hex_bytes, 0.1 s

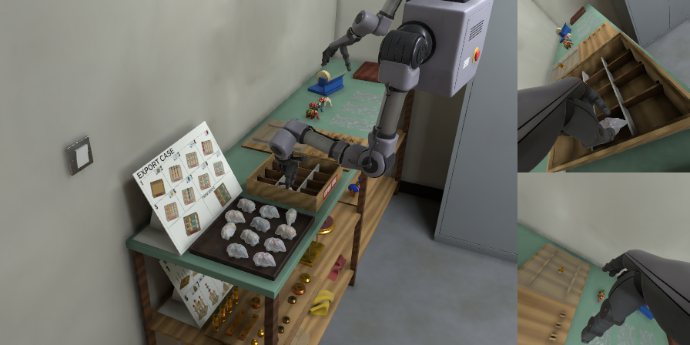R 323 736 2098, 0 100 0, -81 0 59, 96, tips 15 -12 123, 26 105 124, 5 106 125, -16 106 122, -40 102 103. L 111 1015 1623, -6 99 -8, -31 -10 -94, 11, tips 15 -27 124, 22 -64 126, 5 -43 74, -11 -40 66, -27 -38 60. Base. Camera 1081, 0 51 86, 100 0 0

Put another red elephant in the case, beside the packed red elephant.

8008008008008008000008008008008008008008008008008008008008008008008247F883F8328237E8F1E8007F1800800800800800800800800800800800800800800800800
